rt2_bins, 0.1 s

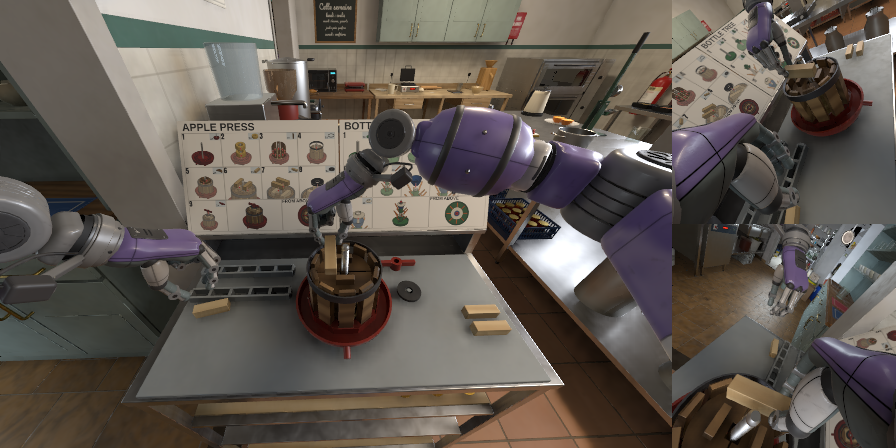R 469 -75 216, -4 1 -100, 18 98 0, 9, tips 15 29 124, 15 60 126, 7 45 63, -10 43 56. L 417 167 198, 0 0 -100, -57 82 0, 22, tips 15 -28 125, 24 -65 125, 7 -66 125, -10 -40 66. Base. Head -12 38. Camera 137 -18 517, 77 -16 -61, -21 -98 0

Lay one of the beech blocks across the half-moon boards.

0 128 128 127 128 130 127 255 128 128 128 128 128 128 128 128 128 128 128 128 128 128 128 128 128 128 196 128 128 128 128 128 128 128 128 128 128 128 128 128 128 128 128 128
